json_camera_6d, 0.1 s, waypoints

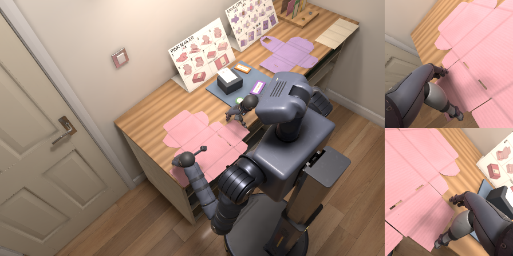R 247 -30 1609, 24 64 73, -75 -35 56, 96, tips 15 -12 123, 21 106 124, 4 106 125, -13 107 122, -28 104 102. L -31 209 1478, 20 67 71, 56 52 -65, 96, tips 15 12 123, 21 -106 124, 4 -106 125, -13 -107 122, -28 -104 102. Base. Camera 2184, -11 -57 -82
{"right": {"position": [0.247, -0.030, 1.609], "rotation": [-0.612, 0.683, -0.398, -0.753, -0.349, 0.558], "gripper": 0.096, "thumb": [0.015, -0.012, 0.123], "index": [0.021, 0.106, 0.124], "middle": [0.004, 0.106, 0.125], "ring": [-0.013, 0.107, 0.122], "little": [-0.028, 0.104, 0.102]}, "left": {"position": [-0.031, 0.209, 1.478], "rotation": [0.807, -0.526, 0.270, 0.557, 0.522, -0.646], "gripper": 0.096, "thumb": [0.015, 0.012, 0.123], "index": [0.021, -0.106, 0.124], "middle": [0.004, -0.106, 0.125], "ring": [-0.013, -0.107, 0.122], "little": [-0.028, -0.104, 0.102]}, "base": [0.000, 0.000, 0.000]}

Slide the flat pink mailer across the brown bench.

{"right": {"position": [0.231, -0.026, 1.614], "rotation": [-0.652, 0.660, -0.374, -0.722, -0.390, 0.572], "gripper": 0.096, "thumb": [0.015, -0.012, 0.123], "index": [0.021, 0.106, 0.124], "middle": [0.004, 0.106, 0.125], "ring": [-0.013, 0.107, 0.122], "little": [-0.028, 0.104, 0.102]}, "left": {"position": [-0.051, 0.208, 1.484], "rotation": [0.812, -0.521, 0.264, 0.549, 0.526, -0.649], "gripper": 0.096, "thumb": [0.015, 0.012, 0.123], "index": [0.021, -0.106, 0.124], "middle": [0.004, -0.105, 0.126], "ring": [-0.013, -0.107, 0.122], "little": [-0.028, -0.104, 0.102]}, "base": [-0.001, 0.000, 0.000]}
